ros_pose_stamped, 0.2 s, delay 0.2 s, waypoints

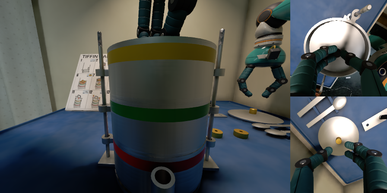R 650 -245 98, 1 1 -100, 26 97 1, 26, tips 0 -22 146, 12 21 147, -12 21 147. L 349 51 186, 1 1 -100, -81 -59 -1, 6, tips 0 12 145, 12 -11 146, -12 -13 146. Base. Head 16 11. Camera 190 26 152, 94 28 -18, 28 -96 0
right_pose: {position: {x: 0.6502, y: -0.2451, z: 0.0981}, orientation: {x: 0.129, y: 0.992, z: 0.005, w: 0.003}}
right_gripper: {position: 0.0262}
right_thumb: {thumb_x: 0.0000, thumb_y: -0.0222, thumb_z: 0.1457}
right_index: {index_x: 0.0115, index_y: 0.0213, index_z: 0.1466}
right_middle: {middle_x: -0.0115, middle_y: 0.0210, middle_z: 0.1466}
left_pose: {position: {x: 0.3486, y: 0.0513, z: 0.1863}, orientation: {x: -0.891, y: 0.454, z: 0.000, w: 0.007}}
left_gripper: {position: 0.0062}
left_thumb: {thumb_x: 0.0000, thumb_y: 0.0115, thumb_z: 0.1447}
left_index: {index_x: 0.0115, index_y: -0.0109, index_z: 0.1459}
left_middle: {middle_x: -0.0115, middle_y: -0.0126, middle_z: 0.1461}
base: {forward: 0.0000, left: 0.0000, turn_left: 0.000}
head: {pan: 0.287, tilt: 0.184}

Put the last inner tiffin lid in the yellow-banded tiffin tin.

right_pose: {position: {x: 0.6495, y: -0.2456, z: 0.0986}, orientation: {x: 0.129, y: 0.992, z: 0.005, w: 0.003}}
right_gripper: {position: 0.0261}
right_thumb: {thumb_x: 0.0000, thumb_y: -0.0222, thumb_z: 0.1458}
right_index: {index_x: 0.0115, index_y: 0.0212, index_z: 0.1467}
right_middle: {middle_x: -0.0115, middle_y: 0.0215, middle_z: 0.1468}
left_pose: {position: {x: 0.3486, y: 0.0513, z: 0.1793}, orientation: {x: -0.891, y: 0.454, z: 0.000, w: 0.000}}
left_gripper: {position: 0.0000}
left_thumb: {thumb_x: 0.0000, thumb_y: -0.0022, thumb_z: 0.1386}
left_index: {index_x: 0.0115, index_y: -0.0002, index_z: 0.1411}
left_middle: {middle_x: -0.0115, middle_y: -0.0016, middle_z: 0.1420}
base: {forward: 0.0001, left: 0.0000, turn_left: 0.000}
